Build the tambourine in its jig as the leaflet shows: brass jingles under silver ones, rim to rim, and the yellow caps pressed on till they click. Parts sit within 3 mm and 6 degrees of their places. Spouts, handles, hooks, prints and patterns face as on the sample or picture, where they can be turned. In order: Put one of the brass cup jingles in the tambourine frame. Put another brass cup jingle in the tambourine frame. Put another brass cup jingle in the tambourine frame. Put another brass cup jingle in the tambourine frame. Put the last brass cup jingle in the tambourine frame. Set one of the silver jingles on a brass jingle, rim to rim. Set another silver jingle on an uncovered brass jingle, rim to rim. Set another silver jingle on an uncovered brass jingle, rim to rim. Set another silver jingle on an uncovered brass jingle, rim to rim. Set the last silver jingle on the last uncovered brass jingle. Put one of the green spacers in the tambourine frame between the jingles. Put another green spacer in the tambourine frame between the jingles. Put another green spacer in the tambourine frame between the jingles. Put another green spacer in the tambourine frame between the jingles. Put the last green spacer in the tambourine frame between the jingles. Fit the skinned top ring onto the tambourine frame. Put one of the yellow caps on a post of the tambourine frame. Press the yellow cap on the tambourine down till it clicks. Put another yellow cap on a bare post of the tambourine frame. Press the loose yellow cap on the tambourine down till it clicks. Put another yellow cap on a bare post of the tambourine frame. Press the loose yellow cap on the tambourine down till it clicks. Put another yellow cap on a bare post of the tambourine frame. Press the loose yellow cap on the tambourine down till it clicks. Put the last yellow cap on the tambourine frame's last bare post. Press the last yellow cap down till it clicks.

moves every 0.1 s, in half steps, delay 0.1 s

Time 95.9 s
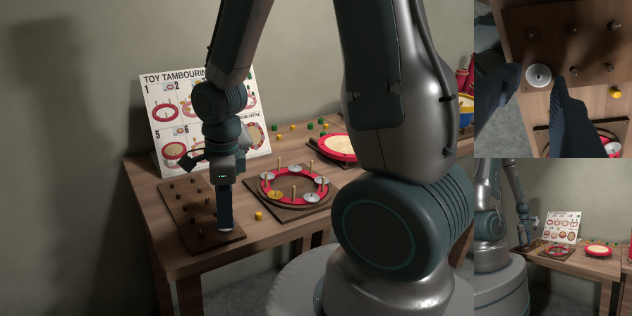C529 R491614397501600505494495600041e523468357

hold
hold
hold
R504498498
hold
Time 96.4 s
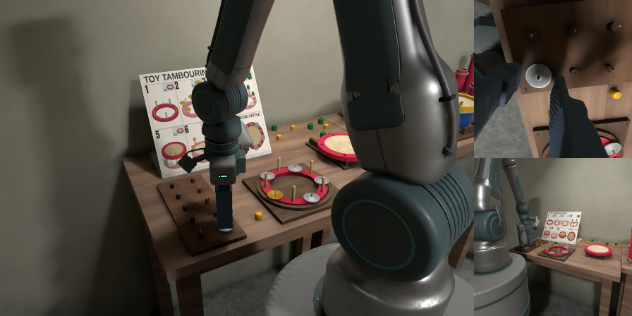C529 R491614397500600505494495600041e523468357

hold
hold
R501512498
R501524498
R501526498
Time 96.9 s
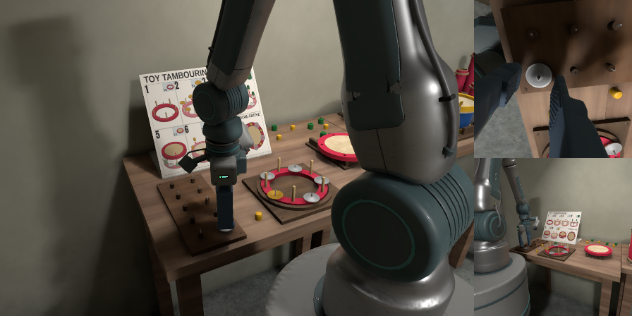C529 R491616397500600505494495600041e521469360

R501520498
R502512497
R501504496
hold
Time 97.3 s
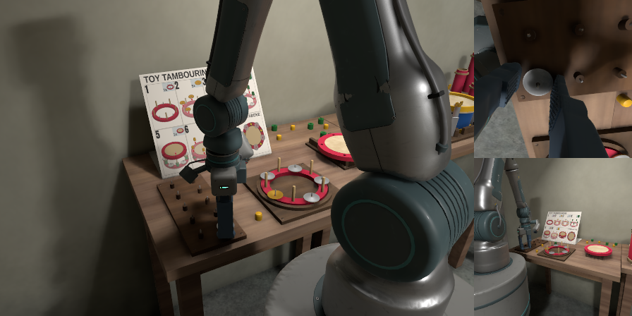C529 R491620396500600505494495600041e519470362

hold
R503498500
R503498500500500500491
hold
hold
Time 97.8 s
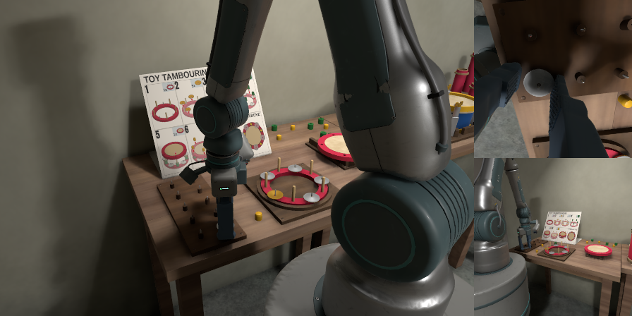C529 R491621396501600505494495600039e519470362

hold
R501494498502500501496
R501486498
R501474498
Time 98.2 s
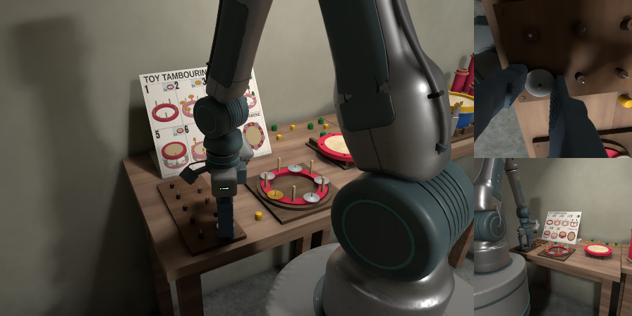C529 R491620396500600505494495600034e520470361

R501462498
R509458505500506500500
R523460516500516500500
R534466525497526500500
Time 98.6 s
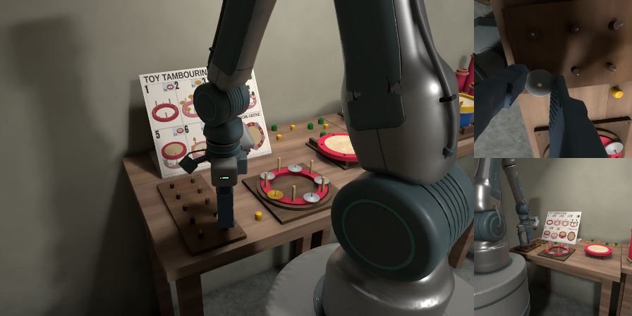C529 R492612397500600505498495600034e526466355

R540474530498532499500
R544482532501534498500
R544488532501534498500
R545492533501534498500
